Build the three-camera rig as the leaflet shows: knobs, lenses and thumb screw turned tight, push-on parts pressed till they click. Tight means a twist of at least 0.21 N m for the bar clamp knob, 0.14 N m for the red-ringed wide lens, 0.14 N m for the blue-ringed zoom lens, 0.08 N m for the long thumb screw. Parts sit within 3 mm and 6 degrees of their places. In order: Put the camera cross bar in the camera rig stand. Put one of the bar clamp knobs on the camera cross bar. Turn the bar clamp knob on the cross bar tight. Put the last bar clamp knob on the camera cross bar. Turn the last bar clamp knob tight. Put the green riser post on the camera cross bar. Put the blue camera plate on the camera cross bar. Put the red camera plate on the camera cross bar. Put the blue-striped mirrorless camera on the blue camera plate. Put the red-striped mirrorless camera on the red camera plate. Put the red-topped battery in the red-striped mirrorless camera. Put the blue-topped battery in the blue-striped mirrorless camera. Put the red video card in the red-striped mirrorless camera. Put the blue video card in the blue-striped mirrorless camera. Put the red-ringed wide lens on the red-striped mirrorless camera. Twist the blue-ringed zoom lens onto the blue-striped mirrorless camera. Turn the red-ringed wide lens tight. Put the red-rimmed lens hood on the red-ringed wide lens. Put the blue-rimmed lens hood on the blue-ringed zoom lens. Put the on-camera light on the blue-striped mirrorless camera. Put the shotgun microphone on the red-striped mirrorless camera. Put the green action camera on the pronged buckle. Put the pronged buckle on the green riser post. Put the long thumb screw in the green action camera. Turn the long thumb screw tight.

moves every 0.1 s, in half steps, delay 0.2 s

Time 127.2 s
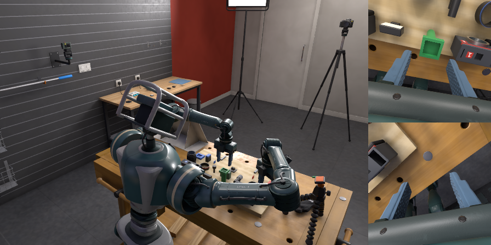C524 R588693490500600500541500409064e576639416 L550699554500600500578500438058e482636582

L500564500
L500556500
L500538498
L500520500
hold
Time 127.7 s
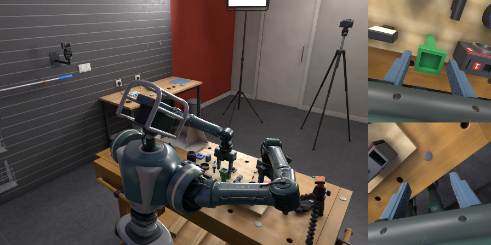C524 R588693490500600500541500409064e576639416 L551712554499600500578501438058e484643582

hold
L500498500500500500460
L500498500500500500460
L500500500500500500460
L500500500500500500460
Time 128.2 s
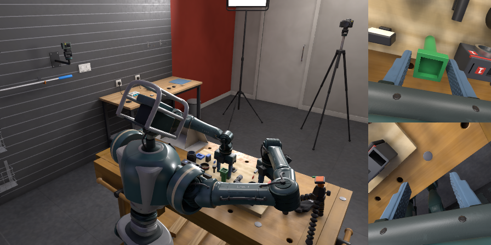C524 R588693490500600500541500409064e576640416 L551715554499600500578501438054e484644582

L500500500500500500490
L500500500500500500490
L500500500500500500490
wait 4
L500488500
L500470500
L500446500
L500430498
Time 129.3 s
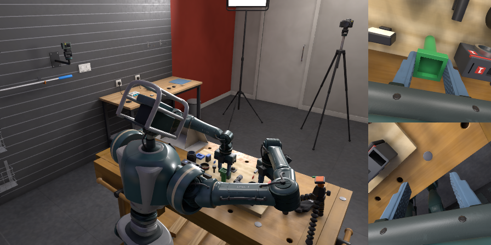C524 R588693490500600500541500409064e576640416 L551714554499600500578501438041e484644582

L500420500
L500418500
L498420502
L493426507
L476444524
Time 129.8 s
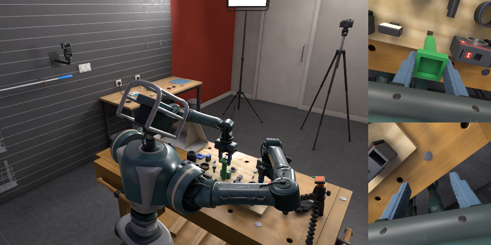C524 R588693490500600500541500409064e576639416 L551696554500600500578500438041e482635581

L454464545
L435482564
L423494577
L416500582e408498556
L416500580e407498548
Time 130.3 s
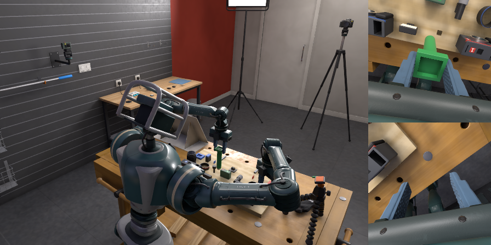C524 R588693490500600500541500409064e576640416 L542684562500600500578500438041e472630587

L416500580
L418498580
L418500580
L418500582
L418500580
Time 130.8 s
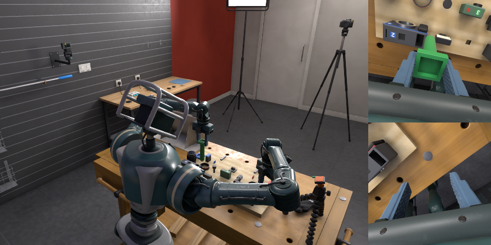C524 R588693490500600500541500409064e576640416 L520684582500600500578500438041e448631599

L418500580
L418500580
L418500578e419520501
L418498578e426516496
L418498580500498500500e428518492
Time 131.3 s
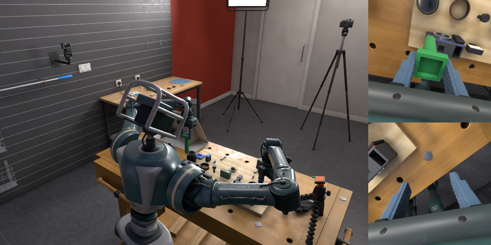C524 R588693490500600500541500409064e576640416 L498684603500600500578500438041e424637603

L418500580
L418500580
L418500580
L418500582
L416500580
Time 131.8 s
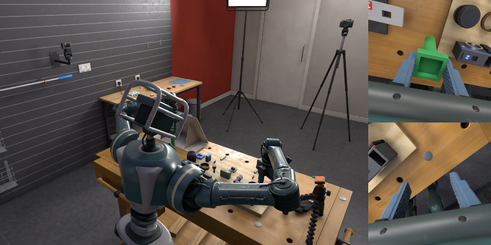C524 R588693490500600500541500409064e576640416 L476684623500600499579500439041e406642601

L418500578
L418500580
L420500580
L420498580e494496497
L418498580
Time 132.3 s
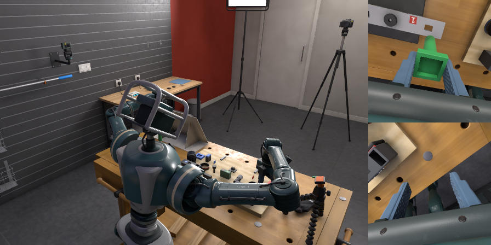C524 R588693490500600500541500409064e576640416 L452684645499600499579500439041e397648599

L418498580
L420502580
L429504574
L439510561
L463520539
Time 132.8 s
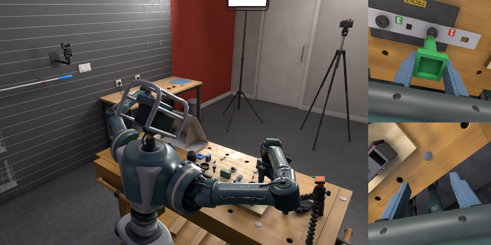C524 R588693490500600500541500409064e576639416 L432684663499600499579500439041e399646599

L485526520
L497518508
hold
L502500500500498500500
hold
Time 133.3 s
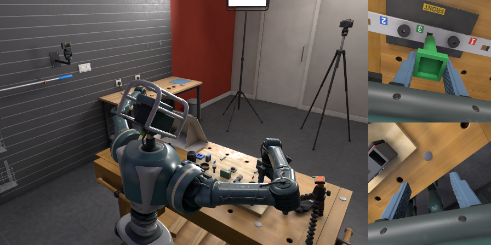C524 R588693490500600500541500409064e576639416 L422689672499600499579500439041e404647601

hold
L500516500
L500530498502500502500
L500536500
L500526500500500500500
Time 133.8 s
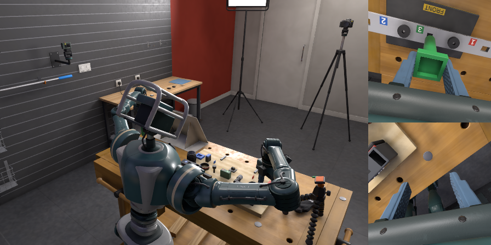C524 R588693490500600500541500409064e576639416 L423690672499600499579501439041e404647601

L500514500
hold
hold
hold
L500502500
